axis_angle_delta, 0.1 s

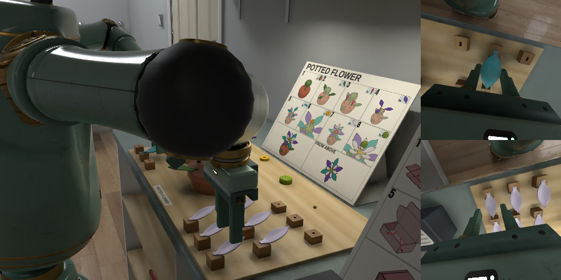R 338 -289 77, 1 0 -100, -1 100 0, 42. L 347 238 45, 1 0 -100, 0 100 0, 41. Base. Camera 97 -823 434, 34 88 -32, 93 -36 -1

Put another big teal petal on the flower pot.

right position: 0.0 0.0 0.0
left position: 0.0 0.0 0.5; rotation: -0.47 -0.86 0.17 0.1; gripper: 3.3
